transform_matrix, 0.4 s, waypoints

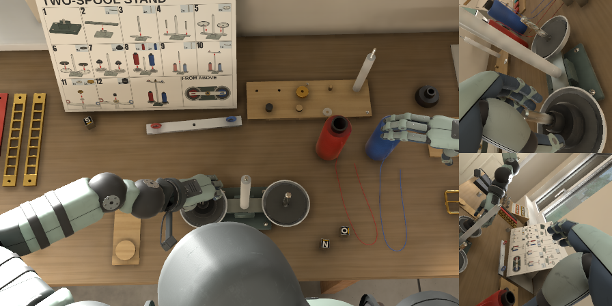R 392 -292 1069, 9 40 -91, 24 88 41, 81, tips 13 -31 90, 17 110 89, 4 110 91, -11 110 88. L 368 91 854, 6 0 -100, -42 91 -2, 45, tips 13 -11 105, 18 -68 106, 3 -68 106, -10 -69 102. Base. Camera 77 30 1935, 35 0 -94, -3 -100 -1
right matrix: -0.966 0.243 0.091 0.392 0.259 0.881 0.397 -0.292 0.017 0.407 -0.913 1.069; gripper: 0.081; thumb: 0.013 -0.031 0.090; index: 0.017 0.110 0.089; middle: 0.004 0.110 0.091; ring: -0.011 0.110 0.088
left matrix: -0.904 -0.424 0.057 0.368 -0.424 0.906 0.003 0.091 -0.053 -0.021 -0.998 0.854; gripper: 0.045; thumb: 0.013 -0.011 0.105; index: 0.018 -0.068 0.106; middle: 0.003 -0.068 0.106; ring: -0.010 -0.069 0.102
base: 0.000 0.000 0.000

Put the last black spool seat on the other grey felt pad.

right matrix: -0.790 0.604 0.104 0.481 0.610 0.759 0.228 -0.362 0.059 0.243 -0.968 1.040; thumb: 0.013 -0.031 0.089; index: 0.018 0.109 0.090; middle: 0.004 0.111 0.091; ring: -0.011 0.111 0.088
left matrix: -0.927 -0.367 0.077 0.372 -0.374 0.921 -0.109 0.139 -0.031 -0.130 -0.991 0.960; thumb: 0.013 -0.010 0.105
